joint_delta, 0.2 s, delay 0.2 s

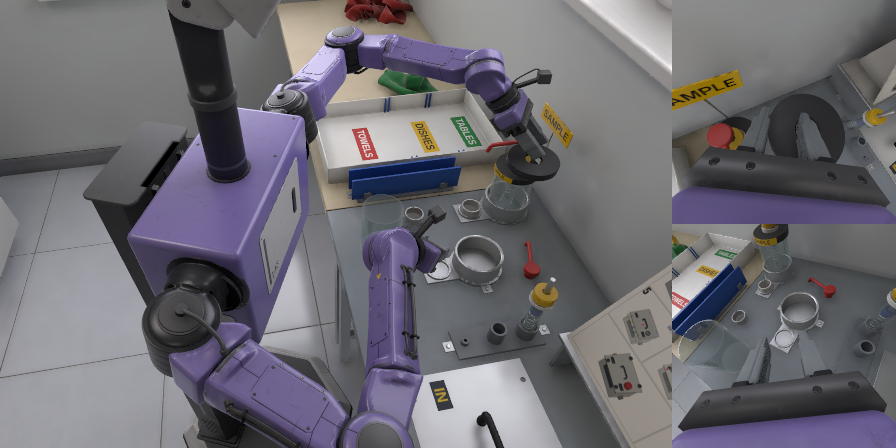R joints 80 23 87 122 25 60 36, 394 144 189, 37 69 -63, 88 -48 0, 40. L joints 104 85 85 109 65 62 0, 585 394 290, 71 -14 -69, -19 -98 0, 39. Torso joints 764. Base. Camera 346 -527 962, -15 66 -74, 97 23 0

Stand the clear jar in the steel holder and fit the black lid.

R489328492373613407385500 L519523514498528531446496 T499 B500500500
